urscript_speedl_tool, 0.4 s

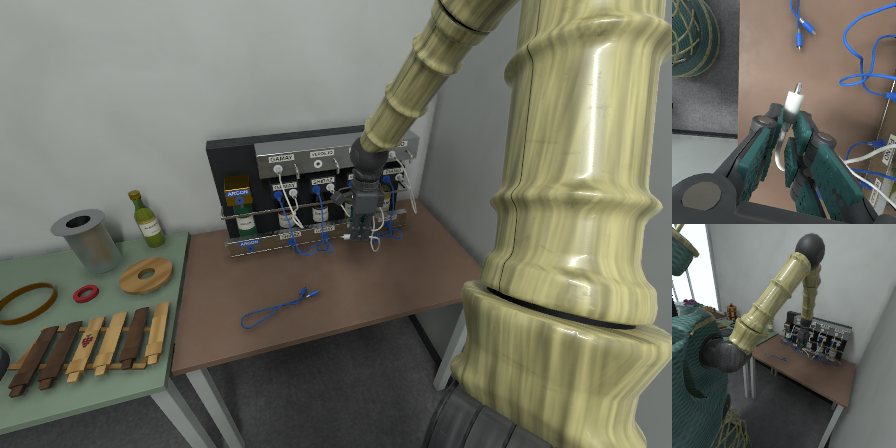R 62 516 643, -6 100 0, -9 -1 100, 14. Base. Head -42 37. Camera 762, 0 60 80, 100 0 0

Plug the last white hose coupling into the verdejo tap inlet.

speedl(in_tool([0.040, 0.034, -0.180, -0.08, -0.02, 1.33]), a=5)
rq_move(255)
set_base([0.000, 0.000, 0.000])
set_head([0.00, 0.00])
